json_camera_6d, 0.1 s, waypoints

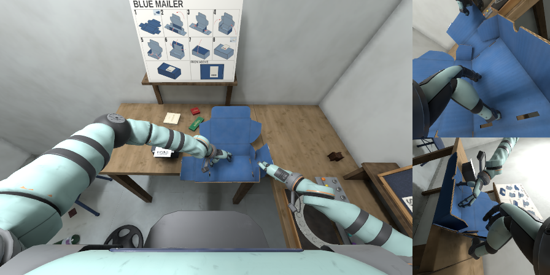R 247 126 609, -1 -2 100, -81 -59 -2, 28, tips 12 12 90, 13 68 92, 5 37 62. L 70 123 715, 2 59 81, -95 27 -17, 81, tips 14 7 103, 18 -88 105, 4 -90 105. Base. Head 0 52. Camera 661, 0 -59 -80
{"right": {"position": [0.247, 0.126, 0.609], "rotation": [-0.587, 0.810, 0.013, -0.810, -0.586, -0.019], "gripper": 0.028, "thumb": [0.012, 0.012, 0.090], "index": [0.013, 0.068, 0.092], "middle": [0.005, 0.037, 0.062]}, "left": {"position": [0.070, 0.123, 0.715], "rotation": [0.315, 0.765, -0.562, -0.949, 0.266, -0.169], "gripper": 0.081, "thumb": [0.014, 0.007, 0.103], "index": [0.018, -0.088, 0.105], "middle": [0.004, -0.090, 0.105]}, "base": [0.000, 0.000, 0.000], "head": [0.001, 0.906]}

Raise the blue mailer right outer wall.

{"right": {"position": [0.262, 0.132, 0.583], "rotation": [-0.606, 0.795, 0.017, -0.795, -0.606, -0.018], "gripper": 0.028, "thumb": [0.013, 0.011, 0.090], "index": [0.013, 0.068, 0.092], "middle": [0.005, 0.037, 0.063]}, "left": {"position": [0.068, 0.131, 0.719], "rotation": [0.313, 0.763, -0.566, -0.950, 0.251, -0.188], "gripper": 0.068, "thumb": [0.014, 0.006, 0.103], "index": [0.017, -0.089, 0.105], "middle": [0.005, -0.083, 0.107]}, "base": [0.000, 0.000, 0.000], "head": [-0.004, 0.907]}
